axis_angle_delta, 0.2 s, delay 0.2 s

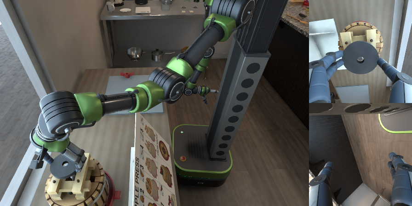R -72 -234 588, -75 -13 -64, 65 -7 -75, 126, tips 0 -75 146, 12 74 147, -12 74 147. L 604 702 1080, -1 -1 -100, 100 -9 -1, 77, tips 0 48 145, 12 -47 146, -12 -46 147. Base. Camera 310 998 1604, 6 -74 -67, -100 -7 0

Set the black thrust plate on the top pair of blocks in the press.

right position: 0.0 0.0 0.0; rotation: 0.99 0.02 0.10 0.1; thumb: 0.0 0.0 0.0; index: 0.0 0.0 0.0; middle: 0.0 0.0 0.0
left position: 0.0 0.0 -1.0; gripper: 6.2; thumb: 0.0 -2.6 -0.3; index: 0.0 2.3 -0.2; middle: 0.0 2.3 -0.2
base: 0.0 0.0 0.0
